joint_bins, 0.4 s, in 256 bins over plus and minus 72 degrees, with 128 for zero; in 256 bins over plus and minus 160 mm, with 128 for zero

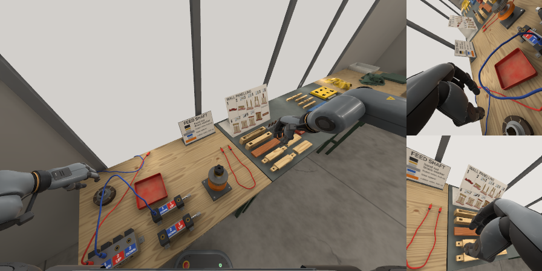R joints 14 102 -14 117 -100 52 -145, 502 -308 351, 0 0 -100, 100 0 0, 27, tips 17 25 124, 25 68 124, 6 69 125, -15 69 121. L joints 21 131 -77 133 52 16 4, 374 447 242, 25 18 -95, -68 73 -4, 13, tips 17 -26 124, 25 -67 125, 6 -44 74, -13 -40 67. Torso joints 792. Base. Camera 130 0 748, 70 0 -71, 0 -100 0

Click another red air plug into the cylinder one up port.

127 129 128 128 129 127 128 73 128 128 128 128 128 128 128 128 128 128 128 128 90 116 181 116 133 101 166 35 128 128 128 128 128 128 128 128 128 128 128 128 128 128 128 128
